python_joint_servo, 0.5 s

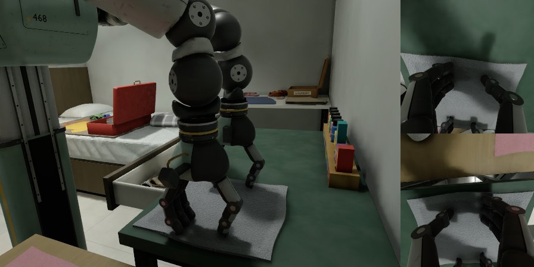R joints 88 20 -119 68 -61 9 -40, 614 -183 871, -1 0 -100, -100 0 1, 51, tips 0 -35 145, 23 34 147, 0 34 147, -23 34 146. L joints 84 -8 -120 44 -65 17 -32, 616 -11 874, -1 0 -100, 100 1 -1, 51, tips 0 35 145, 23 -34 147, 0 -33 147, -23 -34 147. Torso joints 824. Base. Camera 774 -521 1121, -41 88 -25, 91 41 -5
right.servo_j([1.538, 0.354, -2.083, 1.187, -1.070, 0.159, -0.692])
right.gripper.move(0.051)
right.move_thumb(0.000, -0.035, 0.145)
right.move_index(0.023, 0.034, 0.147)
right.move_middle(0.000, 0.034, 0.147)
right.move_ring(-0.023, 0.034, 0.146)
left.servo_j([1.471, -0.144, -2.088, 0.769, -1.140, 0.289, -0.566])
left.gripper.move(0.051)
left.move_thumb(0.000, 0.035, 0.145)
left.move_index(0.023, -0.034, 0.147)
left.move_middle(0.000, -0.033, 0.147)
left.move_ring(-0.023, -0.034, 0.147)
torso.move(0.824)
base.move(0.000, 0.000, 0.000)

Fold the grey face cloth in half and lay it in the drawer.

right.servo_j([1.530, 0.349, -2.085, 1.177, -1.065, 0.158, -0.694])
right.gripper.move(0.053)
right.move_thumb(0.000, -0.036, 0.145)
right.move_ring(-0.023, 0.034, 0.147)
left.servo_j([1.454, -0.157, -2.101, 0.739, -1.131, 0.296, -0.575])
left.gripper.move(0.052)
left.move_middle(0.000, -0.034, 0.147)
